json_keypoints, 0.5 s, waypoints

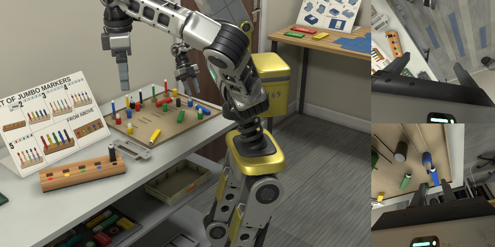R 98 -560 87, -23 45 -86, -88 -47 -1, 39. L 389 259 517, 0 0 -100, 0 100 0, 110. Base. Camera 364 1323 935, -10 -88 -47, -99 14 -4
{"right": {"points": [126.2, -613.6, 190.1, 124.5, -545.8, 86.8, 72.2, -573.8, 86.3]}, "left": {"points": [389.0, 259.2, 636.7, 389.0, 324.2, 516.7, 389.2, 194.2, 516.7]}, "base": [0.0, 0.0, 0.000]}

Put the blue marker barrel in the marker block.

{"right": {"points": [121.2, -615.3, 185.2, 119.7, -547.9, 81.6, 67.4, -575.7, 81.2]}, "left": {"points": [389.2, 259.4, 636.5, 389.3, 324.4, 516.5, 389.4, 194.4, 516.5]}}
